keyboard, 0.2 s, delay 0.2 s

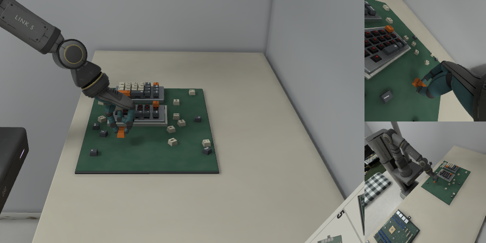R -127 557 969, -1 100 0, 100 1 0, 4, tips 13 28 104, 13 51 105, 6 38 53. Base. Camera 607, 1 48 88, 100 -3 0

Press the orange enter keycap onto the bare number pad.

> a3 r8 w23 e18 x4
